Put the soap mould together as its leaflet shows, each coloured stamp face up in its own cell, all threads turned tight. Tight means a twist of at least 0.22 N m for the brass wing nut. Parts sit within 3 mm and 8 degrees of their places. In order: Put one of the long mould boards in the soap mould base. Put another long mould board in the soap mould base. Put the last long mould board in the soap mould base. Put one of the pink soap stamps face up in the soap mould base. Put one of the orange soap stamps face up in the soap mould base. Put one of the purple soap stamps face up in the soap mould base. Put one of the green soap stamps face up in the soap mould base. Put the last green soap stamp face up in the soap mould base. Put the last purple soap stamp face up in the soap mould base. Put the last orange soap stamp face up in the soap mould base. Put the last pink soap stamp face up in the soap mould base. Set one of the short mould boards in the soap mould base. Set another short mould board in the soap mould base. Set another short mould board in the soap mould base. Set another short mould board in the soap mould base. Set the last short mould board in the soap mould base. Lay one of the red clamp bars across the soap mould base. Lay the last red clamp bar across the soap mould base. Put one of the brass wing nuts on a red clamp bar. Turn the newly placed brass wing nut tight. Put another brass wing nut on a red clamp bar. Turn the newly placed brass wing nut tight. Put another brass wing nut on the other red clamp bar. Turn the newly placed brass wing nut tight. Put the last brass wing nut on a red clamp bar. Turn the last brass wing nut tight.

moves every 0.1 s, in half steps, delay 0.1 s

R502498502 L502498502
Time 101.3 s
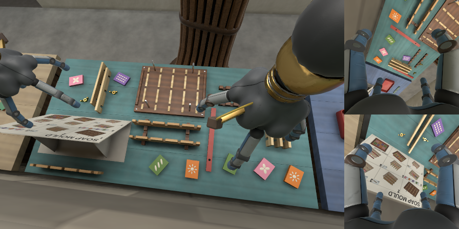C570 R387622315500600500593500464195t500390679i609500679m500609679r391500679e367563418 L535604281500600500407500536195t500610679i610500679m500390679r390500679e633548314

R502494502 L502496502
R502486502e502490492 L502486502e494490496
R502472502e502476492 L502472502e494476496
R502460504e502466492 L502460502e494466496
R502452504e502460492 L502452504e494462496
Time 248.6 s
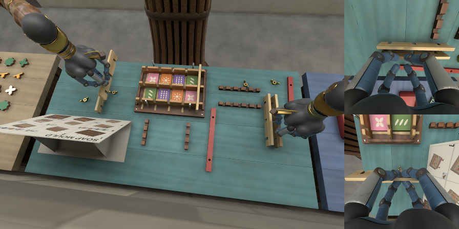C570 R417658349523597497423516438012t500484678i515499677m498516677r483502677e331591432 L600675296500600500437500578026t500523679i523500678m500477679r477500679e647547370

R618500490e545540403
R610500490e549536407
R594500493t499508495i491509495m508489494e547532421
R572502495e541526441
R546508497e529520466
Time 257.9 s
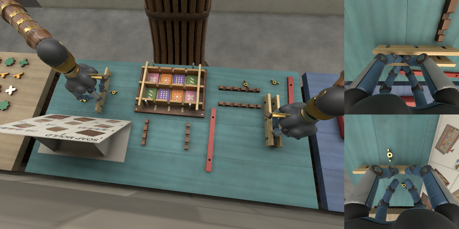C570 R398676343500600500422500438031t500475679i526500679m500525679r474501678e331589421 L600682296500600500438500578011t500515678i514502677m498484678r484497679e646552369

L492438506i491493495r515509491e504462502
L482422510e506450506
L468412514e502444504
L446412525t499490495i491492495m505512494r515510491e498444498
L425420535e492452490
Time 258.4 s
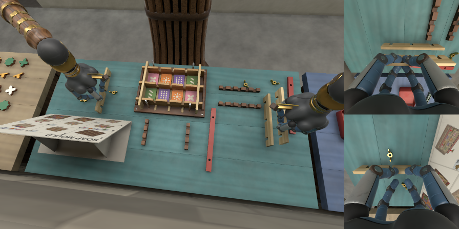C570 R398676343500600500422500438031t500475679i526500679m500525679r474501678e331589422 L596664298500600500438501578011t500516678i514502677m498484678r484498679e648539371

L405440541e484464476
L393464548e475480462
L387482550t499490494i491491495e467498450
L385492550e467508446
L385498552e457518439
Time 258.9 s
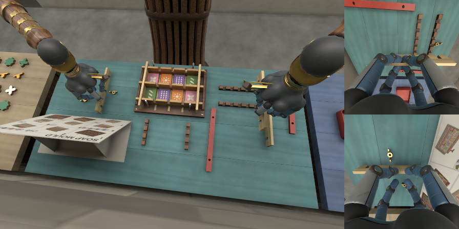C570 R398676343500600500422500438031t500475679i526500679m500525679r474501678e331589421 L569650309501600500438501578012t500515679i514502677m498484678r484498679e643530364

L385500552e451524435
L387500552e447530435
L387498552500502502500t499490494i491491495m506512493e439530433
L385498552e429528429
L387498552e417530427
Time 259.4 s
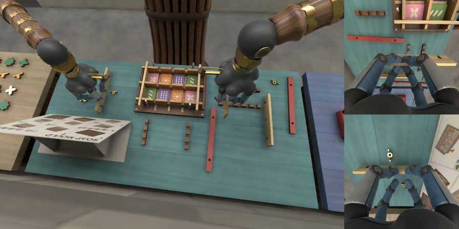C570 R398676343500600500422500438031t500475679i526500679m500525679r474501678e331589421 L537650323500600500438501579011t500515678i514502677m498484678r484498679e629537347

L389500550e413534431
L393500550t499490495m507512493e409538437
L407498543t499490495e419534449
L427500535t499490494e429524461
L454508523t499490494
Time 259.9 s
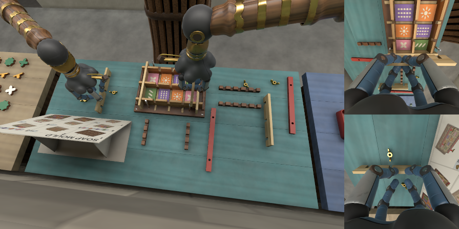C570 R398676343500600500422500438031t500475679i526500679m500525679r474501678e331589421 L507650336500600500438501579012t500515678i515502677m498484678r484498679e605545328

L476520512t499490494
L492540508t499490494
L500550504t499490494
L504542500500500502500t499490494e496526502
L502526502t499490494m508512493
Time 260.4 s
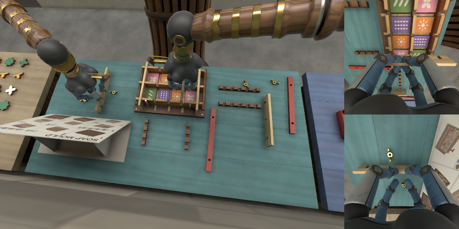C570 R398676343500600500422500438031t500475679i526500679m500525679r474501678e331589422 L500658339500600500438500579011t500515678i515502677m498484678r484498679e597553325

L502512502t498490494
Lt498490494
Lt498490494
Lt498490495
Lt498490495
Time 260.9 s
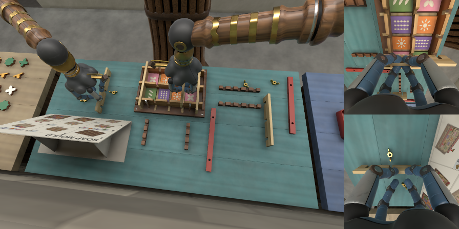C570 R398676343500600500422500438031t500475679i526500679m500525679r474501678e331589422 L500662339500600500438500579012t500515678i515502677m498484678r484498679e597555325

Lt498490494
Lt498490494
Lt498490494
R504498502 L504500502t498490494
L506500502t498490494
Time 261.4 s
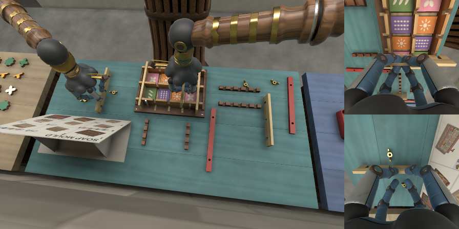C570 R398676343500600500422500438031t500475679i526500679m500525679r474501678e331589422 L500662339500600500438500579012t500515678i515502677m498484678r484498679e597555325

R504498500 Lt498490494m508512493
Lt498490494
R502498502 Lt498490494
Lt498490494m509512493
L502500502500498498500t498490494
L500506502502496496500t498490494
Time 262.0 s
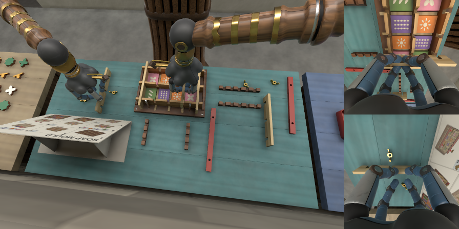C570 R398676343500600500422500438031t500475679i526500679m500525679r474501678e331589421 L500662339500600500438500579012t500515678i515502677m498484678r484498679e597556325

L500512502502496496500t498490494
L500514502t498490494
L502518502t498490495
L504524502t498490495
L504530502t498490494e494514500
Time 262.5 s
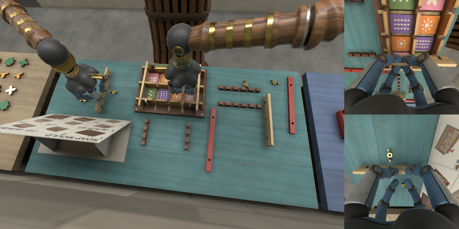C570 R398676343500600500422500438031t500475679i526500679m500525679r474501678e331589421 L500666339502600501437501577012t500515678i515502677m499484678r484498679e595558325

L502532504t498490494
L502530502t498490494
L502528502t498490494
L502522502t498490494
L502514502t498490494
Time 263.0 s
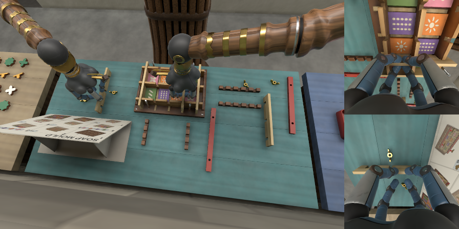C570 R398676343500600500422500438031t500475679i526500679m500525679r474501678e331589421 L500675339502600501436501577012t500515678i515502677m499484678r484498679e593564325

L502508502t498490494
Lt498490495
Lt498490495
Lt498490495
Lt498490494
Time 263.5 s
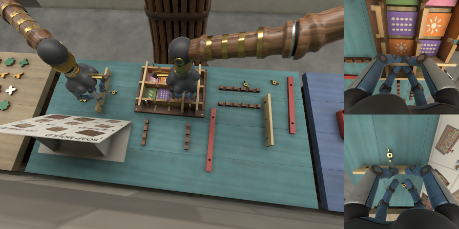C570 R398676343500600500422500438031t500475679i526500679m500525679r474501678e331589421 L500677339502600501436501577012t500515678i515502677m499484678r484498679e593565326

Lt499494497i495496498m504507497r508504496
L502498502500498500500t500499500i499500500m500501500r501501500
Lt500501500i501500500m500499500r499500500
Lt500502500i502499500m501499500r499501500
Lt500502499i503499499m501498499r498501499
Lt500503499m501497499r498501499
L502492502t500508500i509498501m502492500r492502500
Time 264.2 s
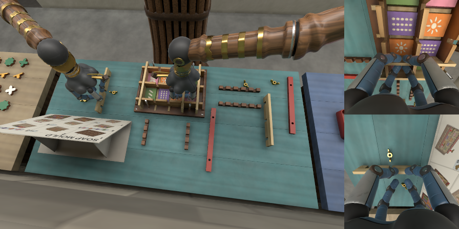C570 R398676343500600500422500438031t500475679i526500679m500525679r474501678e331589421 L500677339502600501436501577016t500518679i517503677m498482679r482497679e593566326

L502480502i509498502m502492501r491503500
L506468500i507498501m501495501r494502500e504474496
L510458498i502499501e512468498
L524460492e526468506
L550470481e546462515
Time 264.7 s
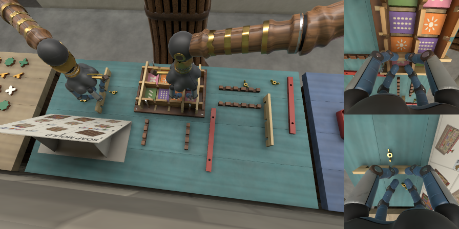C570 R398676343500600500422500438031t500475679i526500679m500525679r474501678e331589421 L501671339502600501436501577031t500526679i526500678m500475679r474500679e595561325

L574480469e570462529
L597486459500502500500e587460543
L611492452e591454551
L615496450500502502500e581454555
L615498450i501500500e575456557
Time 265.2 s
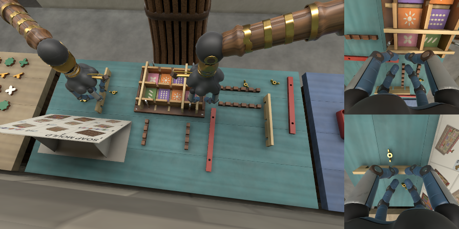C570 R399676343500600500422500438031t500475679i526500679m500525679r474501678e331589421 L523665329502600501437501577032t500526679i525500679m500475679r474500678e615549335

L615498450e571464559
L615498450500502500500e561468557
L615498448e549472551
L615500448e547476551
L615504450498500500500e539486547
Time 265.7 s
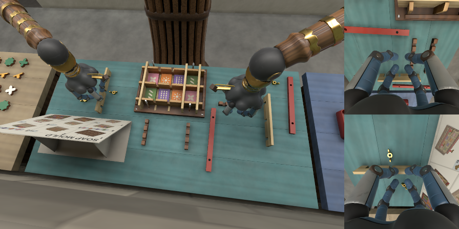C570 R399676343500600500422500438031t500475679i526500679m500525679r474501678e331589421 L555665314501600501438500579032t500526679i526500679m500475679r474499678e634539351

L613506450498502500500e531488540
L609512452e527500536
L597522459e516514522
L574534469e508524510
L548536479
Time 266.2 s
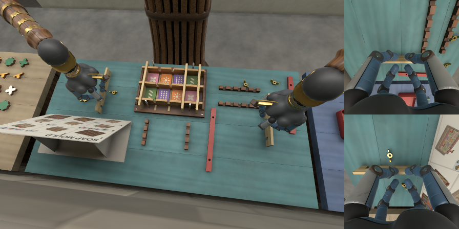C570 R399676343500600500422500438031t500475679i526500679m500525679r474501678e331589421 L585669301500600501439499579032t500526679i526500679m500475679r474499678e643538363

L524532492
L506520498
L500508502
hold
hold
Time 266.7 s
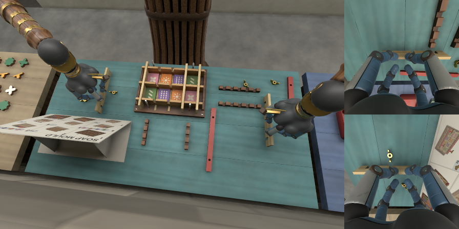C570 R399676343500600500422500438031t500475679i526500679m500525679r474501678e332589421 L592676297500600501439500579032t500526679i526500679m500475679r474500678e643543364

L498498502500502500500
hold
hold
L498506502
L498516502
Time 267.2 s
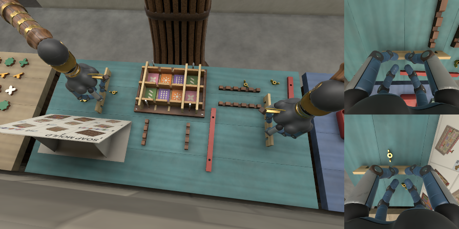C570 R399676343500600500422500438031t500475679i526500679m500525679r474501678e332589421 L592676298500600501439500580032t500526679i526500679m500475679r474500678e643543363

L498526502498500500500
L498530500
L498524502
L498516502e494510492
L500506502e496502494
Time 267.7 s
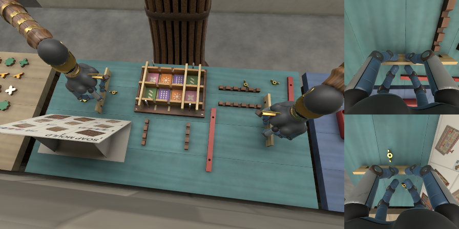C570 R399676343500600500422500438031t500475679i526500679m500525679r474501678e332589421 L592683297500600500439500580032t500526679i526500679m500475679r474500678e643548363

Le498504498
hold
hold
hold
hold
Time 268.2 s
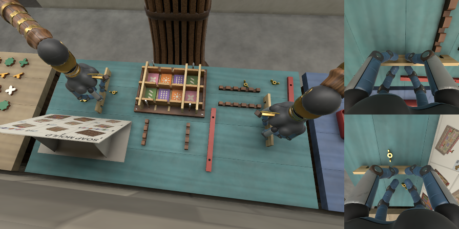C570 R399676343500600500422500438031t500475679i526500679m500525679r474501678e332589421 L592684297500600500439500580032t500526679i526500679m500475679r474500678e642549362

L498498502
hold
L498498502
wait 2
Lt500497500i497500500m500502500r502500500
Lt500495500i495500500m500505500r504500500
Lt500495500i495500500
Lt500495500i494500500m500505500r504501500
Lt500495500i494500500m500505500r505501500
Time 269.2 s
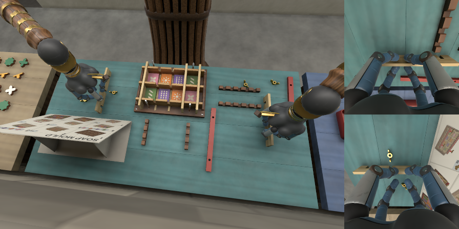C570 R399676343500600500422500438031t500475679i526500679m500525679r474501678e332589421 L591684297500600500439500580024t500522679i522500679m500478679r477499679e642549362

Lt500495500i494500500m500505500
Lt500499500i494500500m501501500r505500500
Lt500498498i496500497m501504497r503500498
Lt500494496i491499494m501510494r509500495
Lt500490495i487499492m501515492r513501492
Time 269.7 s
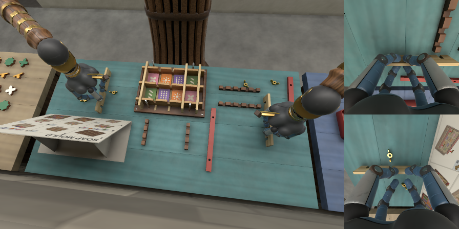C570 R399676343500600500422500438031t500475679i526500679m500525679r474501678e332589421 L591684297500600500439500580018t500518679i517501680m499481679r480500680e642549362

Lt500490495i486498492m501515492r513501492
L498498502500498500500r512502493
Li489496494m504512494r512504494
L500496502r511505494
Lm505511494
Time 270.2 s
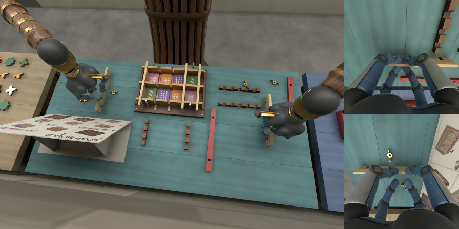C570 R399676343500600500422500438031t500475679i526500679m500525679r474501678e332589421 L591684297500600500439500579011t500515678i514502677m497484677r483498677e642549362

L500486502
L498472504i489495494r511506494e502478500
L498454504e502470500
L494440504e504462504
Re500496496 L482424508i490494494m506511494r511507494e502450504
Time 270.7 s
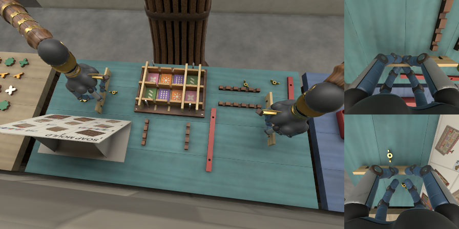C570 R399676343500600500422500438031t500475679i526500679m500525679r474501678e331589421 L591678298500600500439500579011t500515678i514502677m497484677r483498677e643544363

L466416515e500444502
L444416525e492446494
L422422533i490493494m507511494r511508494e484450484
L403442539e476466470
L391464546e467484456
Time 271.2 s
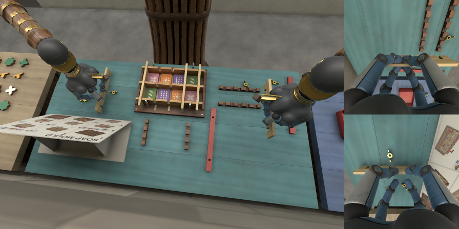C570 R399676343500600500422500438031t500475679i526500679m500525679r474501678e331589421 L579656303500600499439501579011t500516678i514502677m497485677r483498677e643529363

L387482546t499492495i490492494r512509493e457500445
L385494548e451514439
L385498548e449522439
L385498548500500502500e443524437
L385500550t499491495i490491494m508511494e435528435
